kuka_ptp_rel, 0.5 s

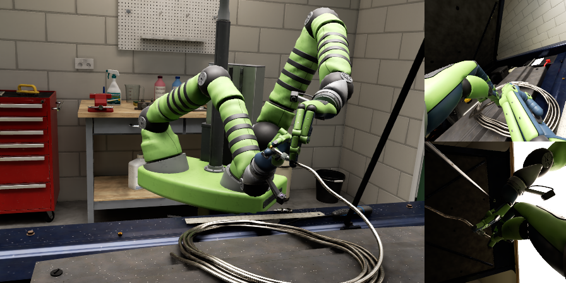R joints -73 76 -20 80 26 -91 -58, 538 432 176, 95 16 28, -32 51 80, 0, tips 16 32 146, 15 54 145, 6 35 82. L joints 15 -11 -16 124 -86 -22 60, 545 482 166, 54 -8 -84, -84 -9 -54, 0, tips 14 -32 146, 14 -50 144, 6 -36 66. Torso joints 438. Camera 1301 707 368, -86 -47 -22, -49 87 5

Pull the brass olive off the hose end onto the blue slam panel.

R: SET_thumb({thumb_x 2.3, thumb_y 33.0, thumb_z -5.3})
R: SET_index({index_x 4.2, index_y -28.9, index_z -17.0})
R: SET_middle({middle_x 0.5, middle_y 1.1, middle_z -5.0})
L: GRIP(0.4)
